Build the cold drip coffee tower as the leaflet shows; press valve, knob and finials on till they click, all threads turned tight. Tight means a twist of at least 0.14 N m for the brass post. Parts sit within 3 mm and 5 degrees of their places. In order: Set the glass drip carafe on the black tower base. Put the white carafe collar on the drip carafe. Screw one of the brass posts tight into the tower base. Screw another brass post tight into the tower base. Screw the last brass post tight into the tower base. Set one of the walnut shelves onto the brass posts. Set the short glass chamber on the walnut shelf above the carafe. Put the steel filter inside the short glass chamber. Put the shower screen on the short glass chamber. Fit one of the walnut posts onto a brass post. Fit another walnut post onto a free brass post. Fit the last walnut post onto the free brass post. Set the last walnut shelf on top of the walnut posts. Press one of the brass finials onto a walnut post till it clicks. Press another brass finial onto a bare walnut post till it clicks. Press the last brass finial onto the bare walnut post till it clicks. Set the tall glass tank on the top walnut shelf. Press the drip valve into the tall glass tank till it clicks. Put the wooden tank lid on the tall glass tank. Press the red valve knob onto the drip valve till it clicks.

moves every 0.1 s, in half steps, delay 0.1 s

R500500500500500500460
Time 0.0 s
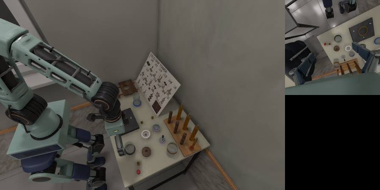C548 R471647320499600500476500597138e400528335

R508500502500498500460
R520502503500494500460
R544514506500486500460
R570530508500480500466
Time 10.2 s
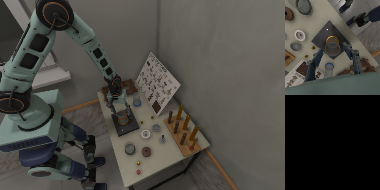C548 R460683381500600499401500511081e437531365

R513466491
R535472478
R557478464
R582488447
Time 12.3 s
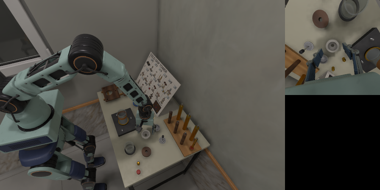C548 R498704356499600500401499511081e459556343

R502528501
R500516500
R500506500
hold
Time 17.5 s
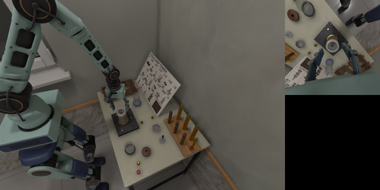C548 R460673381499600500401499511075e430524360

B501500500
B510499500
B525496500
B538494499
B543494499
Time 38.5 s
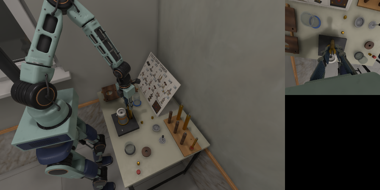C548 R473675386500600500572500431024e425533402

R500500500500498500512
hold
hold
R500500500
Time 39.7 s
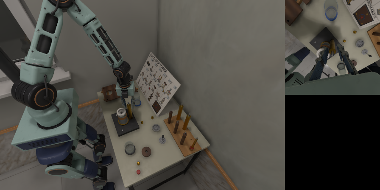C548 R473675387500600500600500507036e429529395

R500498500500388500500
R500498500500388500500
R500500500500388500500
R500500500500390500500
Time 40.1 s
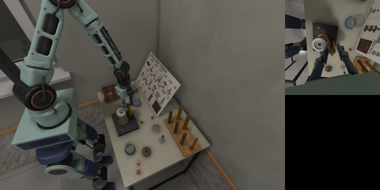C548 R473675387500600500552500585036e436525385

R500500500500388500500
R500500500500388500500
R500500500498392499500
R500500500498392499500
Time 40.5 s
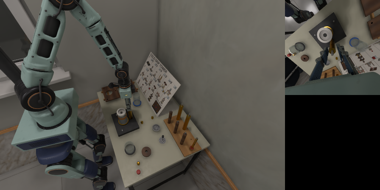C548 R473675386500600500470500595036e441524378

R500500500499390502500e514498477
R500500500499390502500
R500500500500390500500
R500500500500388500500
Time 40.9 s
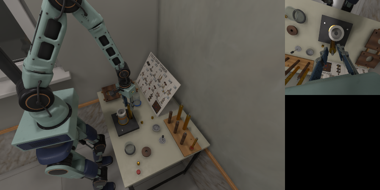C548 R473675387499600499409500542036e444523372

R500500500500390500500
R500500500500390500500
R498500499500388500500
R498500499500390500500
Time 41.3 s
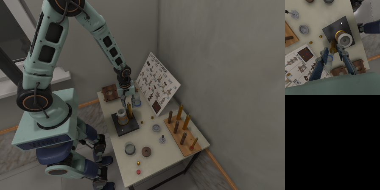C548 R473675386500600499409500459036e448523366

R500500500500390500500
R500500500500390500500
R500500500500390500500e517504474
R500500500500390500500
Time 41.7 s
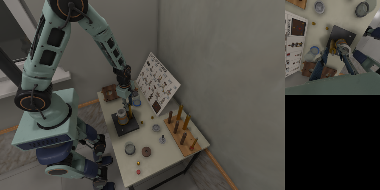C548 R473675386500600499469499405036e452524359

R500500500500388500500
R501500498500390500500
R500500500500394500500
R500500500500406500500
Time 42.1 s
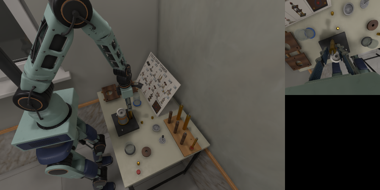C548 R473675386500600499541499409036e455526353

R500502500500428500500
R500500500500460500500
hold
hold
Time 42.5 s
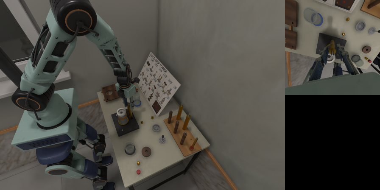C548 R473675386500600499583499444036e458527348

R500502500500500500500
hold
R500500500500500500478
hold
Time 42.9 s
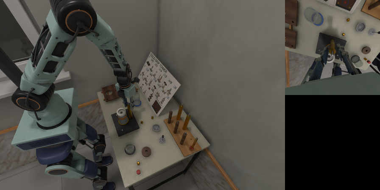C548 R473675386500600499583499444036e458528348

hold
hold
hold
hold
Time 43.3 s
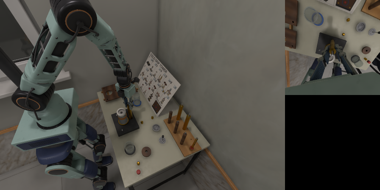C548 R473675387500600500583500444024e458528348

R500500500500506500500
R500500500500530500500
R500500500500560500500
R500500500500586500500
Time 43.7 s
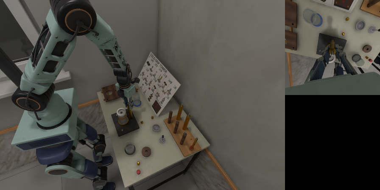C548 R473675386500600499577499436024e458527349

R500500500502602501500e478488538
R500500500502608501500
R500500500500608500500
R499500502500608500500
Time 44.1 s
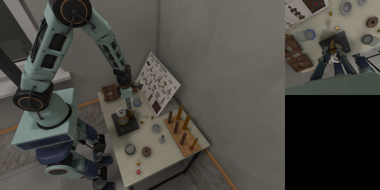C548 R473675386500600500505500400024e453525358

R499500502500610500500
R499500502500610500500
R499500502500608500500
R499500502500608500500
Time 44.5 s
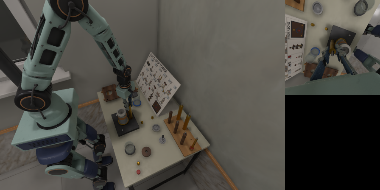C548 R473675386499600500430499429024e449524364

R499500502500608500500
R499500504500608500500
R501500504500610500500
R501500504500610500500
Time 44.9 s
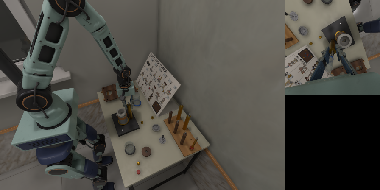C548 R472675386499600500400499493024e447523368

R501500504500608500500
R501500502500608500500
R503500503500608500500e478504536
R503500503500608500500
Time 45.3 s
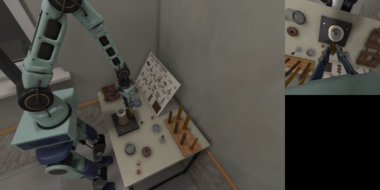C548 R472675386500600500428500569024e443523374

R503500503500610500500
R503500503500608500500
R503500503501610498500
R504500501501608498500
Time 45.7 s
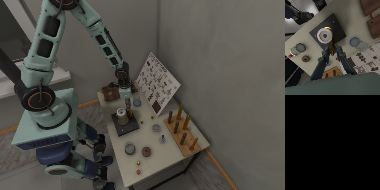C548 R472675386499600500503500600024e438525382

R504500501501608498500
R504500501500608500500
R502500501500610500500
R502500501501610498500
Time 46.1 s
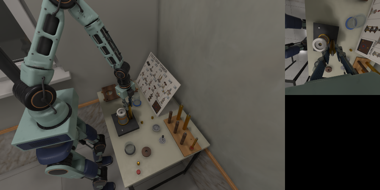C548 R472675387499600500582501557024e433527390

R502500501500608500500e472518542
R502500501498608499500
R502500501498606499500
R500500500500592500500
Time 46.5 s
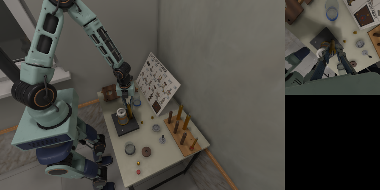C548 R472675387499600500598501480024e427531399

R501500498501576498500
R501500498500548500500
R500500500500526500500
R500500500500518500500
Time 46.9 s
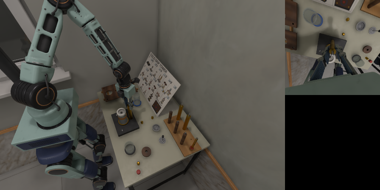C548 R473675387500600500579500439024e425533401

R501500498500516500500
hold
R500500500500506500500
hold
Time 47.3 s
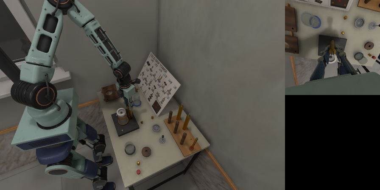C548 R473675387500600501574500432024e425533402

hold
R500500500500502500519
hold
hold
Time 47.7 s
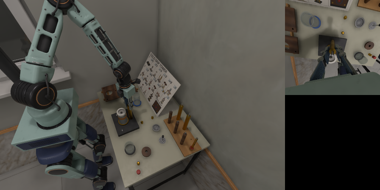C548 R473675387500600501573500432032e425533402

hold
hold
hold
R498490499
R498470499
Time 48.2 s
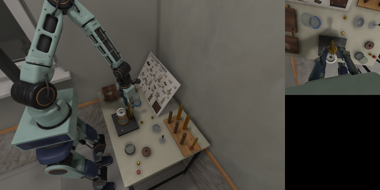C548 R473675387500600500573500431043e424533402

R500448500
R500430500
R504434499499492502500
R513452497498474501500
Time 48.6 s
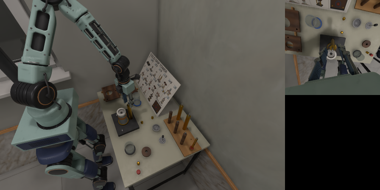C548 R473663387500600501573500432043e416525397

R533470492498448499500e509490482
R557480486500420500500e539496477
R575486483500400500500
R586492481500392500500
